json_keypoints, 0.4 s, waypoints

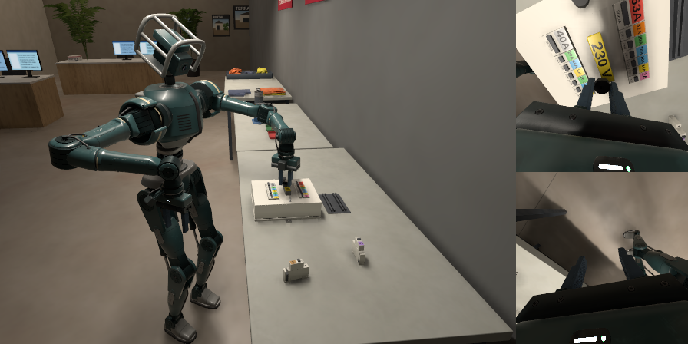R 330 -413 146, -1 -1 -100, -100 0 1, 58. L 536 52 134, 0 3 -100, 100 -4 0, 27. Base. Camera 950 -1109 752, -38 82 -42, 91 42 0
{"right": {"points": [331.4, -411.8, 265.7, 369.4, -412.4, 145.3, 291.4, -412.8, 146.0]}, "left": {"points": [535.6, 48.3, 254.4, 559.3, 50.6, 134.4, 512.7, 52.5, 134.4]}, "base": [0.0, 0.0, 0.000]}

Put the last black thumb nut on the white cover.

{"right": {"points": [331.4, -412.1, 265.5, 369.3, -412.6, 145.1, 291.4, -413.0, 145.8]}, "left": {"points": [573.6, -0.7, 247.5, 592.7, 6.4, 127.9, 557.9, -2.0, 127.2]}, "base": [0.0, 0.1, 0.000]}
